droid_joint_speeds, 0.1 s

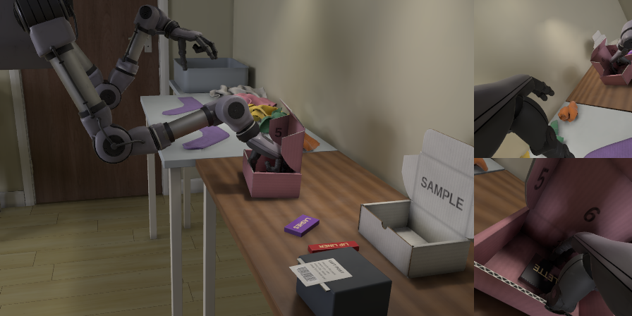R joints 18 9 91 -2 -74 18, 575 -363 24, 0 0 -100, 95 -31 0, 65, tips 16 8 124, 24 87 125, 5 89 125, -11 40 66, -27 38 60. L joints 28 -1 127 36 -100 -17, 538 142 274, 30 -27 -91, -68 61 -41, 96, tips 15 12 123, 26 -105 124, 5 -107 125, -11 -40 66, -27 -37 59. Torso joints 408. Base. Camera 14 -1486 508, 36 87 -32, 93 -38 3

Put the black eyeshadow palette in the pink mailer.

[0.20, 0.05, 0.38, 0.07, -0.57, -0.04, 0.30, 0.000, 0.000, 0.000, 0.000, 0.000, 0.000, 0.000, -0.010, -0.009, 0.000, 0.000, 0.000, 0.000, 0.000, 0.000, 0.00, 0.01, 0.00, 0.01, 0.00, 0.00, 0.00, 0.000, 0.000, 0.000, 0.000, 0.000, 0.000, 0.000, 0.000, 0.000, 0.000, 0.000, 0.000, 0.000, 0.000, 0.000, 0.000, 0.000, 0.000, 0.00]
